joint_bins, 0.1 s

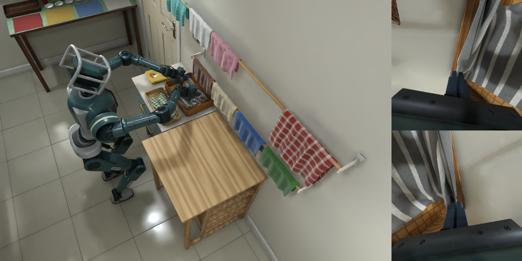R joints 95 14 -113 67 44 -45 -9, 726 -73 106, 83 3 -56, 56 4 83, 2. L joints 90 19 -99 68 44 -55 -19, 723 102 122, 79 3 -61, -61 -2 -79, 4. Torso joints 297. Base. Camera 9 -1206 1510, 31 50 -81, 87 -49 3

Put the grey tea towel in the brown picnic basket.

130 126 126 126 142 128 118 8 129 128 129 127 139 124 122 10 127 128 128 128
